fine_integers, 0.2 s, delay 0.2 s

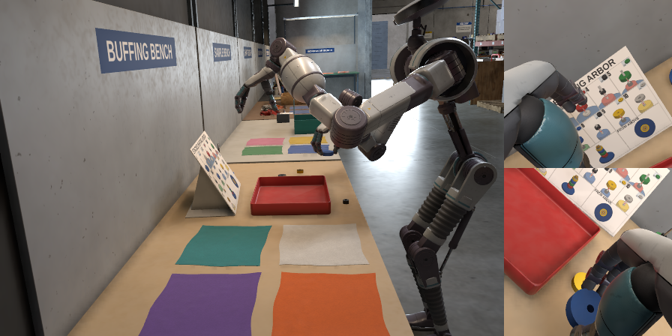R 479 -33 145, 1 0 -100, 97 24 1, 46, tips 21 24 153, 30 90 154, 5 91 154. L 776 150 376, 0 0 -100, -100 0 0, 119, tips 22 14 152, 30 -130 154, 6 -130 154. Base. Camera 615 2005 586, 10 -96 -24, -99 -9 -5
47928,-3310,14546,19267,24730,33,4647,2121,2368,15314,3010,9037,15435,547,9074,15424,77607,15041,37602,-22207,22190,29,11900,2155,1357,15193,2990,-12961,15359,581,-13013,15447,0,0,0

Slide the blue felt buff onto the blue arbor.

54909,-4927,19198,19850,24236,31,3183,2242,3672,15029,2989,8085,15258,551,8650,15324,77631,15062,37562,-22212,22197,26,11900,2155,1357,15193,2990,-12960,15359,581,-13013,15447,-9,-7,-1
